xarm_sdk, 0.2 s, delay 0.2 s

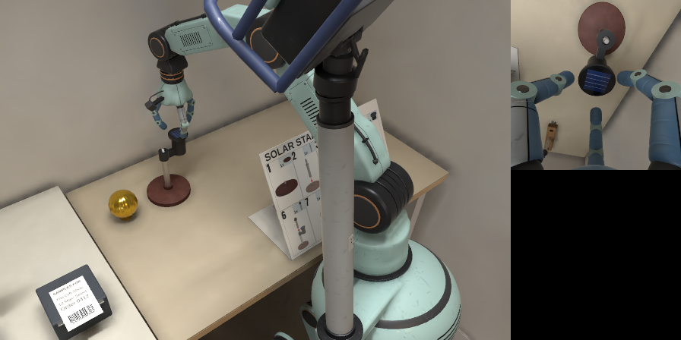R 555 28 219, 0 0 -100, 93 -37 0, 62, tips 0 -39 146, 34 19 146, -34 19 146. Base. Camera -309 697 1020, 49 -56 -67, -75 -66 2
arm.set_servo_cartesian([555.3, 28.1, 219.4, -179.8, 0.1, 68.2])
arm.set_gripper_position(372)
arm.move_thumb(0.0, -39.4, 146.0)
arm.move_index(33.9, 19.4, 145.9)
arm.move_middle(-33.5, 19.5, 145.7)
base.move(0.0, 0.0, 0.0)

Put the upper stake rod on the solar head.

arm.set_servo_cartesian([519.1, -66.6, 221.7, -180.0, -0.1, 70.3])
arm.set_gripper_position(258)
arm.move_thumb(0.0, -28.5, 144.5)
arm.move_index(20.8, 11.8, 143.3)
arm.move_middle(-20.8, 12.1, 143.1)
